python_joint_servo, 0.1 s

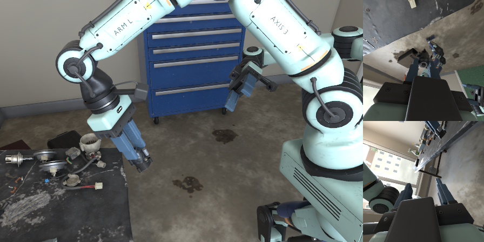R joints -1 84 60 85 -5 60 -39, 146 270 149, -81 57 -13, 40 37 -84, 63. L joints 56 19 -26 88 11 76 -29, 36 568 124, -11 -36 -93, 83 -55 12, 28. Torso joints 275. Camera -449 584 532, 79 -21 -57, -25 -97 0
right.servo_j([-0.015, 1.464, 1.053, 1.483, -0.089, 1.044, -0.688])
right.gripper.move(0.063)
left.servo_j([0.970, 0.331, -0.451, 1.529, 0.185, 1.332, -0.513])
left.gripper.move(0.028)
torso.move(0.275)

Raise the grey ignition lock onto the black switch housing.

left.servo_j([1.052, 0.381, -0.472, 1.460, 0.276, 1.209, -0.525])
left.gripper.move(0.013)
